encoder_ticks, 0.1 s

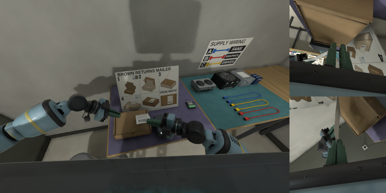R joints 27 44 -45 127 61 -26 88, 366 -34 158, 38 89 -24, -42 -7 -91, 0. L joints 62 54 -64 110 93 -52 139, 433 140 123, 9 -70 -70, 99 14 -1, 9. Torso joints 486. Base. Head -2 48. Camera 133 -3 607, 67 -2 -74, -3 -100 0
2352,2544,1534,3498,2746,1757,3052,0,2755,2666,1321,3303,3104,1461,3628,9,486,0,0,2048,2025,2594

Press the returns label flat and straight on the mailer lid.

2372,2452,1531,3455,2677,1706,3083,0,2755,2666,1321,3303,3104,1461,3628,9,486,0,0,2048,2025,2594
